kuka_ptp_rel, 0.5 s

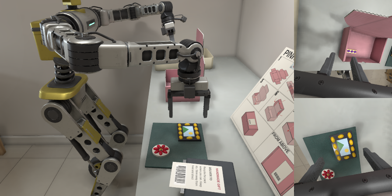R joints 84 56 -90 81 87 -84 -62, 500 -352 862, 0 0 -100, 100 -4 0, 100. L joints 90 53 -84 104 94 -75 50, 480 172 959, 19 -31 -93, -4 -95 31, 40. Torso joints 366. Base. Camera 424 -977 1230, -8 89 -44, 100 6 -6

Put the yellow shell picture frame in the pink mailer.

R: PTP_REL {A1 -5.80, A2 -1.84, A3 -0.72, A4 -3.22, A5 -2.18, A6 6.11, A7 -1.96}
L: PTP_REL {A1 -0.01, A2 0.11, A3 0.02, A4 0.10, A5 0.01, A6 0.03, A7 -0.01}
